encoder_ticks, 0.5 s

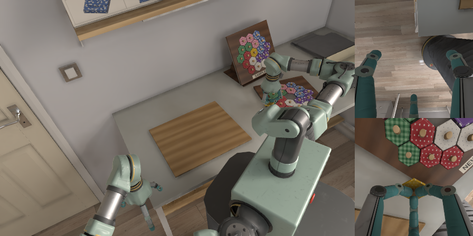R joints 72 103 -74 111 -120 105 13, 273 -565 862, 0 1 -100, -80 60 1, 7, tips 0 -12 131, 10 6 132, -10 6 132. L joints 96 56 -75 127 -122 131 -64, 375 252 959, 0 0 -100, 0 -100 0, 142, tips 0 82 147, 71 -41 147, -71 -41 147. Torso joints 263. Base. Camera -57 435 1781, 51 -50 -70, -78 -61 -14
2866,3220,1208,3314,687,3247,2192,7,0,-12,131,10,6,132,-10,6,132,3145,2680,1197,3489,659,3536,1319,142,0,82,147,71,-41,147,-71,-41,147,263,0,0,2048

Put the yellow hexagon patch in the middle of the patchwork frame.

2867,3275,1139,3053,741,3180,1943,0,0,-8,129,4,2,127,-3,2,127,3142,2681,1196,3489,657,3534,1320,142,0,82,147,71,-41,147,-71,-41,147,264,0,0,2048
